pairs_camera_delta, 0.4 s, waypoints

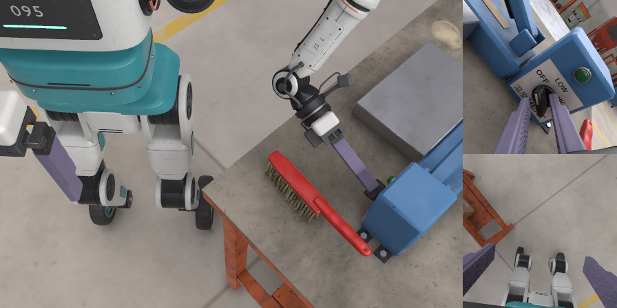R -259 39 545, 0 49 87, -100 -4 3, 128. L 278 57 912, 61 79 1, -12 10 -99, 28. Camera 1711, 0 -49 -87

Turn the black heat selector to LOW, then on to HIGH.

R: position x=+0 y=+0 z=+0 | L: position x=+3 y=+4 z=+0 rotation rx=+0.1 ry=-0.4 rz=-0.4
